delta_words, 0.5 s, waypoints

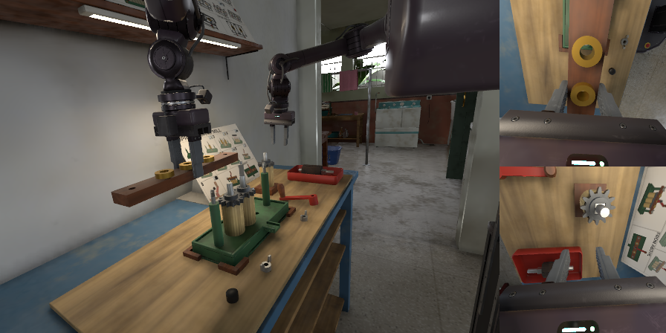R 105 169 970, -4 99 14, -89 -10 44, 40. L -137 127 481, 0 100 0, 85 0 -53, 43. Base. Camera 376, -2 26 97, 100 8 0

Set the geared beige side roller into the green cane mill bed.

R left 62 down 7 near 29 tipnear 8 cw 20 tipright 1 L up 1 near 1 close 10 B500500500
